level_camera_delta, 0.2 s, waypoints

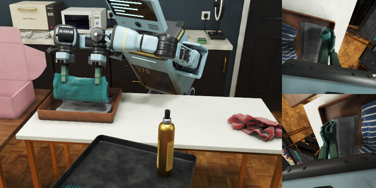R -356 496 1206, -4 92 -38, 9 38 92, 7. L -196 495 1183, -4 92 -38, -10 -38 -92, 7. Base. Camera 1477, 0 43 90, 100 -1 0

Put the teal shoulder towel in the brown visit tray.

R498517487500500500499 L498518488500501500498
